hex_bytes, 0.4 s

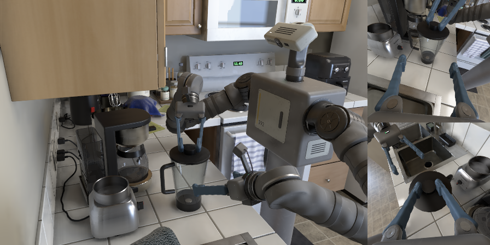R 25 427 869, -1 61 -79, -100 0 1, 38. L 101 469 722, -44 46 77, 87 0 50, 124. Camera 1559, 0 37 93, 100 -1 0

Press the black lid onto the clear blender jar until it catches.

7FF8048037FE7F98027AC800800800800800800000
